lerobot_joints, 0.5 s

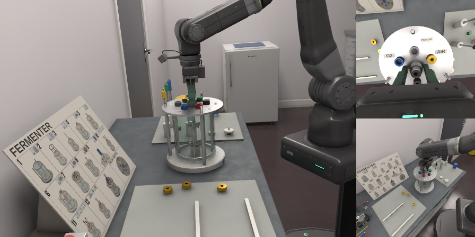R joints 15 26 85 0 68 16, 491 -186 214, 1 0 -100, -52 -86 0, 44. Torso joints 447. Base. Camera 985 719 512, -41 -85 -32, -89 46 -8
{"j1.pos": 15.3, "j2.pos": 26.2, "j3.pos": 85.0, "j4.pos": 0.0, "j5.pos": 68.3, "j6.pos": 15.8, "grip.pos": 40, "t1.pos": 447.0, "forward.pos": 0.0, "left.pos": 0.0, "turn_left.pos": 0.0}

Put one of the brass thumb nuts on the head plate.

{"j1.pos": 15.1, "j2.pos": 23.8, "j3.pos": 80.6, "j4.pos": 0.0, "j5.pos": 75.2, "j6.pos": 15.7, "grip.pos": 40, "t1.pos": 447.0, "forward.pos": -0.1, "left.pos": 0.3, "turn_left.pos": 0.0}
